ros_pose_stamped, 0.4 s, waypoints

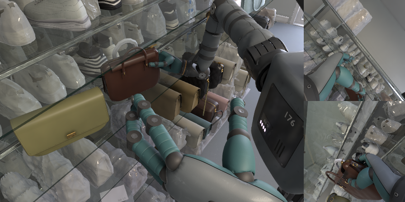R 336 -482 376, 88 43 22, 42 -90 9, 42, tips 14 19 124, 20 76 126, 4 78 126, -13 79 122, -29 102 104. L 329 101 675, -3 -100 6, -99 3 -10, 96, tips 15 12 123, 21 -106 124, 4 -106 125, -13 -107 122, -28 -104 102. Camera 386 299 866, -6 -74 -66, -99 10 -3
right_pose: {position: {x: 0.3362, y: -0.4825, z: 0.3756}, orientation: {x: -0.602, y: -0.171, z: -0.767, w: 0.141}}
right_gripper: {position: 0.0424}
right_thumb: {thumb_x: 0.0143, thumb_y: 0.0195, thumb_z: 0.1241}
right_index: {index_x: 0.0203, index_y: 0.0762, index_z: 0.1257}
right_middle: {middle_x: 0.0041, middle_y: 0.0775, middle_z: 0.1260}
right_ring: {ring_x: -0.0128, ring_y: 0.0785, ring_z: 0.1223}
right_little: {little_x: -0.0289, little_y: 0.1016, little_z: 0.1038}
left_pose: {position: {x: 0.3288, y: 0.1011, z: 0.6745}, orientation: {x: 0.451, y: -0.515, z: 0.532, w: 0.498}}
left_gripper: {position: 0.0960}
left_thumb: {thumb_x: 0.0150, thumb_y: 0.0120, thumb_z: 0.1231}
left_index: {index_x: 0.0211, index_y: -0.1056, index_z: 0.1242}
left_middle: {middle_x: 0.0040, middle_y: -0.1062, middle_z: 0.1253}
left_ring: {ring_x: -0.0126, ring_y: -0.1069, ring_z: 0.1215}
left_little: {little_x: -0.0282, little_y: -0.1044, little_z: 0.1022}

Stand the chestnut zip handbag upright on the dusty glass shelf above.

right_pose: {position: {x: 0.3355, y: -0.4828, z: 0.3749}, orientation: {x: -0.602, y: -0.171, z: -0.767, w: 0.141}}
right_gripper: {position: 0.0449}
right_thumb: {thumb_x: 0.0144, thumb_y: 0.0184, thumb_z: 0.1241}
right_index: {index_x: 0.0204, index_y: 0.0772, index_z: 0.1257}
right_middle: {middle_x: 0.0041, middle_y: 0.0785, middle_z: 0.1260}
right_ring: {ring_x: -0.0128, ring_y: 0.0795, ring_z: 0.1223}
right_little: {little_x: -0.0290, little_y: 0.1013, little_z: 0.1037}
left_pose: {position: {x: 0.3288, y: 0.1010, z: 0.6746}, orientation: {x: 0.451, y: -0.515, z: 0.533, w: 0.498}}
